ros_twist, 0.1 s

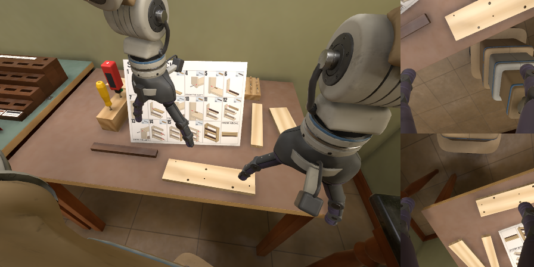R 284 -6 274, 0 0 -100, 0 100 0, 126, tips 0 -74 146, 0 74 147. L 305 274 263, 0 0 -100, 0 -100 0, 126, tips 0 75 146, 0 -74 147. Base. Camera 89 43 586, 57 35 -74, 52 -86 0

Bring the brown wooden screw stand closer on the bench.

right_twist: {linear: {x: -0.006, y: 0.002, z: -0.001}, angular: {x: 0.00, y: 0.00, z: 0.00}}
right_gripper: {position: 0.126}
right_thumb: {thumb_x: 0.000, thumb_y: 0.000, thumb_z: 0.000}
right_index: {index_x: 0.000, index_y: 0.000, index_z: 0.000}
left_twist: {linear: {x: -0.005, y: 0.000, z: -0.004}, angular: {x: 0.00, y: 0.00, z: 0.00}}
left_gripper: {position: 0.126}
left_thumb: {thumb_x: 0.000, thumb_y: 0.000, thumb_z: 0.000}
left_index: {index_x: 0.000, index_y: 0.000, index_z: 0.000}
cmd_vel: {linear: {x: 0.000, y: 0.000}, angular: {z: 0.00}}
